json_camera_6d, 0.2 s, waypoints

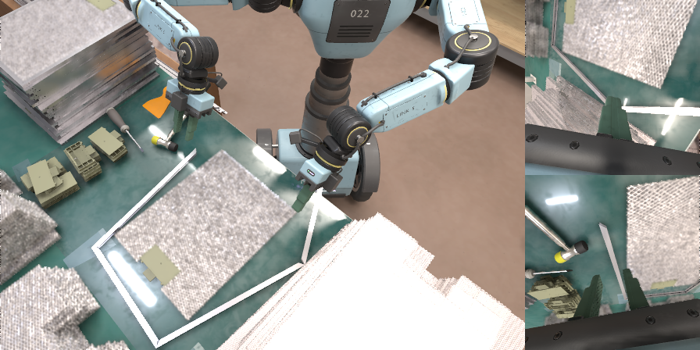R -202 -111 910, -28 77 57, 79 53 -32, 32. L 82 68 804, -43 78 46, 55 -18 81, 0. Camera 842, 0 -52 -86
{"right": {"position": [-0.202, -0.111, 0.910], "rotation": [0.547, -0.363, 0.754, 0.788, 0.527, -0.318], "gripper": 0.032}, "left": {"position": [0.082, 0.068, 0.804], "rotation": [-0.715, -0.603, 0.354, 0.553, -0.178, 0.814], "gripper": 0.000}}

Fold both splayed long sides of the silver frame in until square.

{"right": {"position": [-0.202, -0.102, 0.925], "rotation": [0.547, -0.363, 0.754, 0.788, 0.527, -0.318], "gripper": 0.032}, "left": {"position": [0.082, 0.077, 0.819], "rotation": [-0.715, -0.603, 0.354, 0.553, -0.178, 0.814], "gripper": 0.000}}
